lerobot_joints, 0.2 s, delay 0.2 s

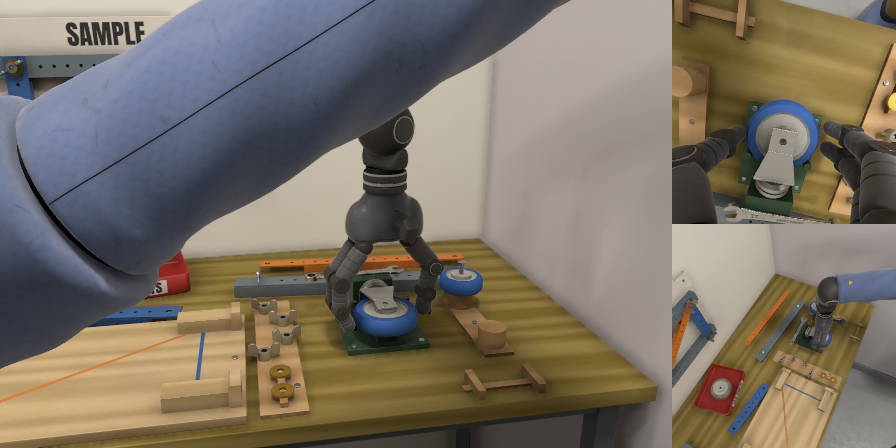R joints 20 123 -32 121 -67 22 21, 412 -708 57, 0 0 -100, 0 100 0, 101, tips 0 -62 176, 15 61 178, -15 61 178. Torso joints 467. Base. Camera -316 -415 434, 91 -28 -30, -30 -96 -2
{"j1.pos": 20.1, "j2.pos": 123.0, "j3.pos": -31.5, "j4.pos": 121.1, "j5.pos": -67.0, "j6.pos": 21.8, "j7.pos": 20.8, "grip.pos": 66, "thumb_x.pos": 0.0, "thumb_y.pos": -62.4, "thumb_z.pos": 176.4, "index_x.pos": 15.2, "index_y.pos": 61.1, "index_z.pos": 178.1, "middle_x.pos": -15.2, "middle_y.pos": 60.9, "middle_z.pos": 178.1, "t1.pos": 466.6, "forward.pos": 0.0, "left.pos": 0.0, "turn_left.pos": 0.0}

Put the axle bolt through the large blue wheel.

{"j1.pos": 20.3, "j2.pos": 124.9, "j3.pos": -29.5, "j4.pos": 120.5, "j5.pos": -68.5, "j6.pos": 24.7, "j7.pos": 20.1, "grip.pos": 66, "thumb_x.pos": 0.0, "thumb_y.pos": -62.2, "thumb_z.pos": 176.4, "index_x.pos": 15.2, "index_y.pos": 61.5, "index_z.pos": 178.0, "middle_x.pos": -15.2, "middle_y.pos": 61.8, "middle_z.pos": 178.0, "t1.pos": 466.7, "forward.pos": 0.1, "left.pos": -0.2, "turn_left.pos": 0.0}
